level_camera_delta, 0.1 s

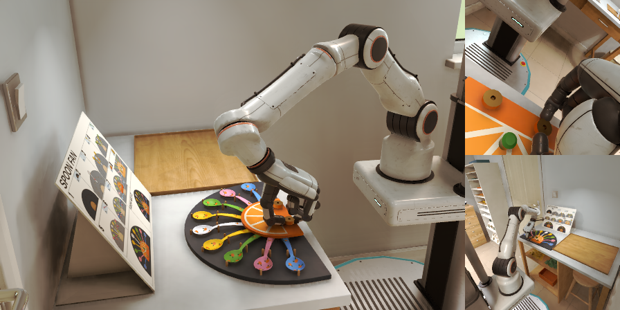R 125 600 974, -1 100 2, 98 1 20, 9, tips 23 44 154, 26 85 157, 9 64 90, -15 60 80, -31 59 73. Base. Camera 627, -1 39 92, 100 2 0

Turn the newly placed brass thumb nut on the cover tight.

R499501501498481500501t500499500i500501500m500499500r500499500l501500500 B500500500
